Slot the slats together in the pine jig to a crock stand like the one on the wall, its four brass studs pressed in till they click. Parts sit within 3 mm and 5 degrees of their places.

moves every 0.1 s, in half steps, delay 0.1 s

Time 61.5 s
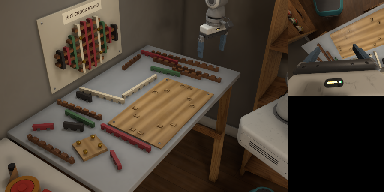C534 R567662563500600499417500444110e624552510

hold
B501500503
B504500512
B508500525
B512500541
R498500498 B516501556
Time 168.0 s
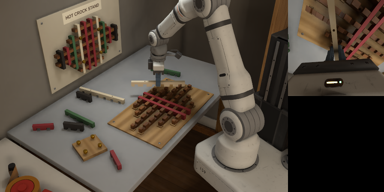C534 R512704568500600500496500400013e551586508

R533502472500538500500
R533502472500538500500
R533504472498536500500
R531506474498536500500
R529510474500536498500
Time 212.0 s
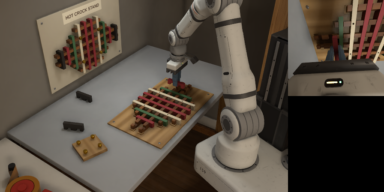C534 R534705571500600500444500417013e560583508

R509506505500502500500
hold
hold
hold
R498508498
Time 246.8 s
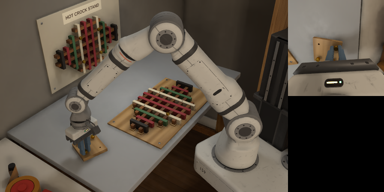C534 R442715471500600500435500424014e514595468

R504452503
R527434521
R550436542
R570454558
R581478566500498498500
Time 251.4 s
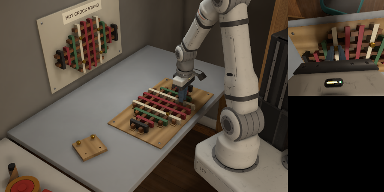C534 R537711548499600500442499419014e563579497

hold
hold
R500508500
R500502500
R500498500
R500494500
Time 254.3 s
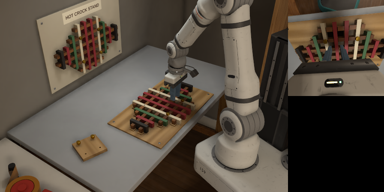C534 R526704541500600500442500419027e562576489

R408500443498502502500
R408500443
R408500443498504500500
R408500443
R408500445500502502500
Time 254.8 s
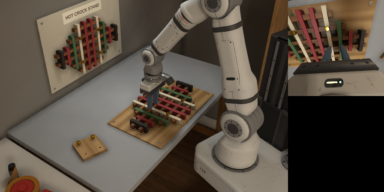C534 R502704526500600500440500420030e553578486

R408500445500502502500
R408500443
R408500443498504500500
R408500445
R410500445498502502500
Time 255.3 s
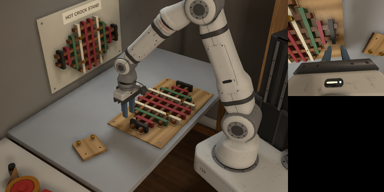C534 R478703511501600500438500422030e540581483

R410500443500502502500
R410498443
R411498447500502500500
R424500455498502500500
R443500465498502502500
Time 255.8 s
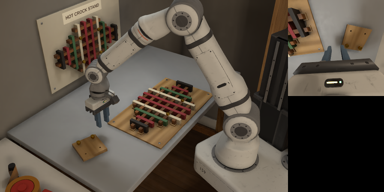C534 R454703497501600501436501423030e526588479

R469500482
R489498493
R500500500
hold
hold
hold
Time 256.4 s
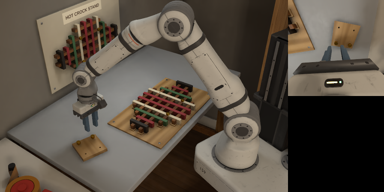C534 R446703492500600500435500424030e521591477

R500518500
R500536498
R500544498
R498540500
R500532502
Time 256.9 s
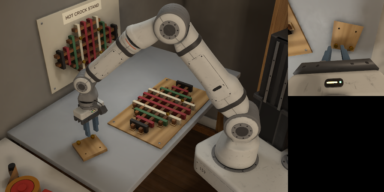C534 R446710492500600500435500424030e518593478

R500522500
R500510500
hold
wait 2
R500500500500500500470
hold
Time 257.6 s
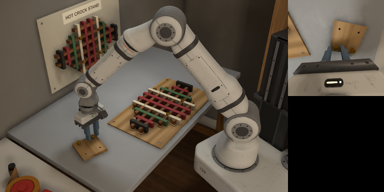C534 R446715492500600500435500424030e516595478

hold
hold
hold
hold
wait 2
R502476500
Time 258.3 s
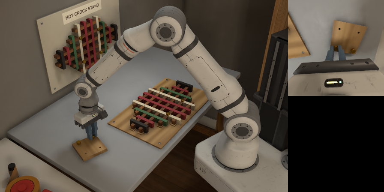C534 R446715492500600500435500424014e516595478

R504454503
R521436520
R540436541500498500500
R558452559
R567476570500496498500
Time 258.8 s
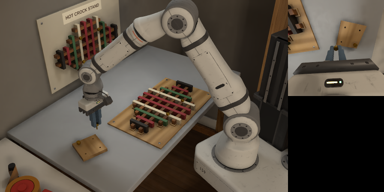C534 R452701498499600500436499423014e524589479

R572492576
R572498576502496498500
R574500575502496500500
R572500577
R572500577502496500500
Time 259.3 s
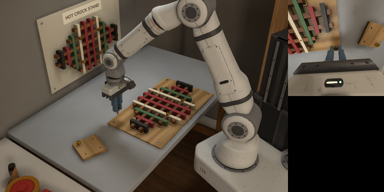C534 R471700518499600500439499421014e536583485

R572500576
R574502575500496498500
R572506574500496498500
R558514561
R542518543502498500500
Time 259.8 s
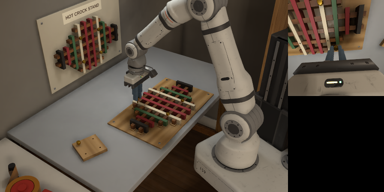C534 R490701538500600499441499419014e545582492

R521514524
hold
R500500500
hold
R500500498
R505506495498500498500
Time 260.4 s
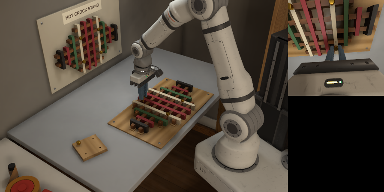C534 R494703542500600500442500419014e546582495

R509512493
R507514495
R504512498
R500510500
R500508500
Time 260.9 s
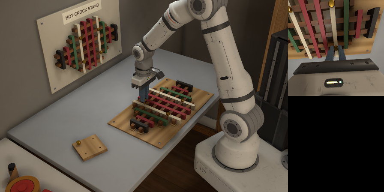C534 R496706541500600499442499419014e545583496

R500506500
R500506500
hold
hold
hold
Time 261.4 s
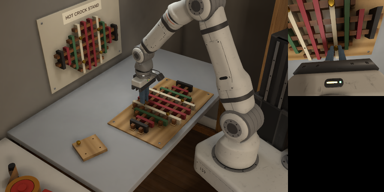C534 R496708541500600499442499419014e544583497

R500508500
R500516500
R500520500
R500522500
R500518500
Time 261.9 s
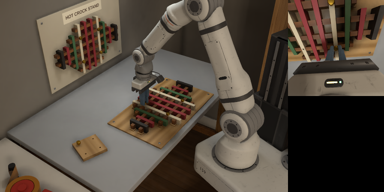C534 R496710541500600499442499419014e543584498

R500518500
R500520500
hold
R500512500
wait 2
R500508500
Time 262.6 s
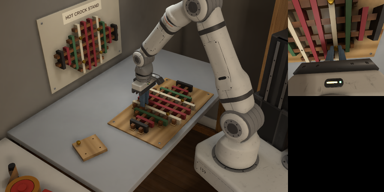C534 R496712541500600499442499419014e542585499

R500502500
R500498500
R500494500
hold
hold
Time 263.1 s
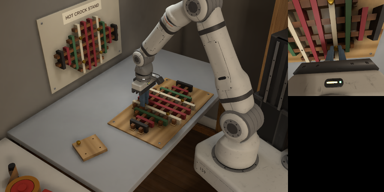C534 R496711541500600499442499419014e543585498

hold
R500502500
R500506500
R500506500
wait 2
R500504500500500500513
hold
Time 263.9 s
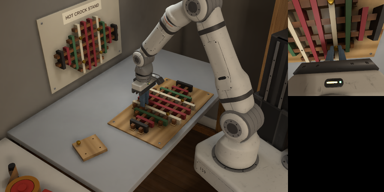C534 R496712541500600499442499419014e542585499

hold
hold
hold
hold
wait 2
R500480500500500500503
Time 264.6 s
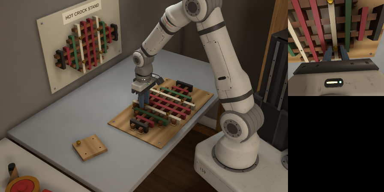C534 R495712541500600499442499419026e542585499

R498460496
R475456475
R447470450500502500500
R427486437
R425494431500502500500
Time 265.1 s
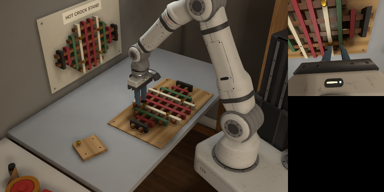C534 R490704536500600499442500419029e544582493

R422498427498504500500
R422500427
R422500427500504502500
R422500427
R422498427
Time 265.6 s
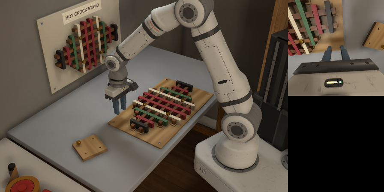C534 R469704517501600500439500421029e534585486

R422500429498504500500
R422500429
R422500427500504502500
R422498427
R425498431500502500500
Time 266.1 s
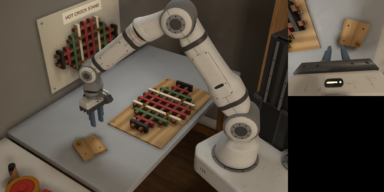C534 R449704497500600500437500423029e522590479

R436500442498502500500
R452500454
R475498475
R491498491
hold
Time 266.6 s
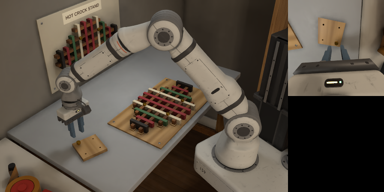C534 R434703483500600500436500423029e513596474

hold
R500518500
R500536502
R500546502
R500540500
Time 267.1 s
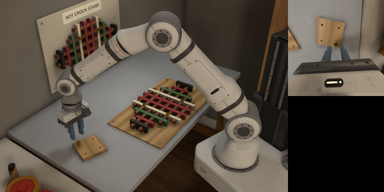C534 R434707483500600500436500423029e512598474

R500530500
R500522500
hold
R500502500
hold
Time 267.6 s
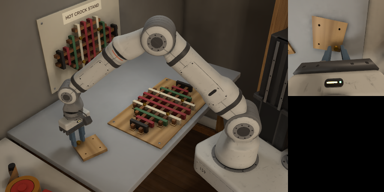C534 R434715483500600500436500423029e508600475

R500500500
R500500500500502500470
hold
hold
hold
hold
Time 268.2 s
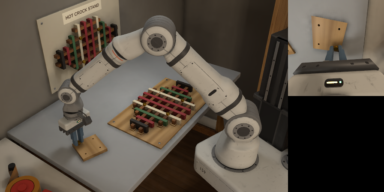C534 R434715483500600500435500424015e508600475

hold
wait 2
R500478500
R504454503
R521436522500498500500
R540434541
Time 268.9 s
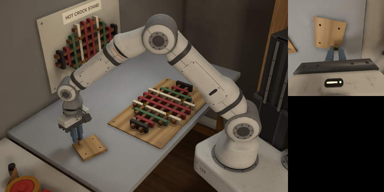C534 R434710483500600500435500424014e511598474

R556452559500498500500
R567476568
R570492574502498500500
R570498576502498500500
R572500577
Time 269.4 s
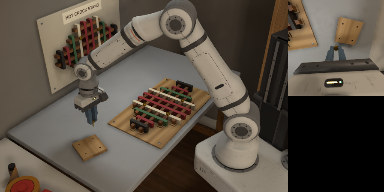C534 R448700499499600500436499423014e524589480

R572500577500498498500
R572500576
R572500576502498498500
R572500576502496500500
R570498576
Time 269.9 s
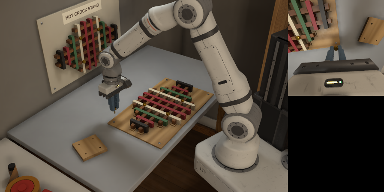C534 R468700520500600500438500422014e535585487

R572500576
R572500577502498498500
R572500577
R572498576
R570500576500498500500
